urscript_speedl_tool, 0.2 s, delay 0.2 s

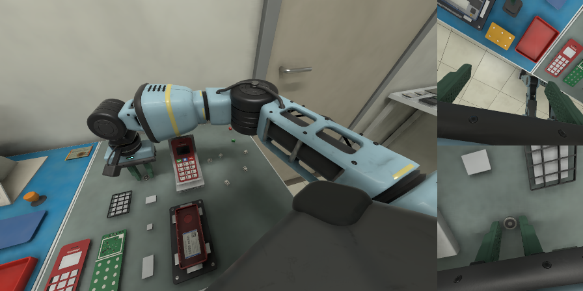R -235 387 277, 0 100 0, -96 0 -29, 28. L -454 190 -70, 0 100 0, 82 0 57, 110. Base. Head -35 43. Camera 404, 0 68 73, 100 0 0

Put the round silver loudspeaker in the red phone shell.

speedl(in_tool([-0.002, -0.001, 0.006, 0.00, 0.00, 0.00]), a=5) # right
rq_move(191) # right
speedl(in_tool([0.000, 0.000, 0.000, 0.00, 0.00, 0.00]), a=5) # left
rq_move(0) # left
set_base([0.000, 0.000, 0.00])
set_head([0.00, 0.00])
